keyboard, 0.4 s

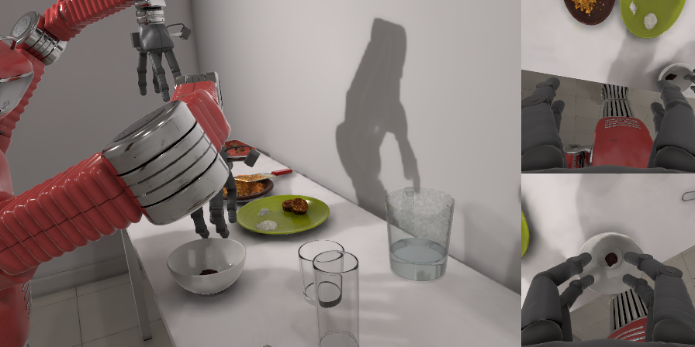R -106 351 782, 3 100 0, -17 1 -99, 43, tips 18 -30 147, 18 29 147, -18 29 147, -18 -29 146. L -241 143 1080, 0 100 0, 54 0 -84, 126, tips 18 74 147, 18 -74 147, -18 -74 147, -18 74 147. Camera 483, -3 32 95, 100 8 0

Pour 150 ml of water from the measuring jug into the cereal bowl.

R> d69 r54 s1 q14 l4 z34 thumb 0 -14 0 index 0 13 0 middle 0 15 0 ring 0 -13 0
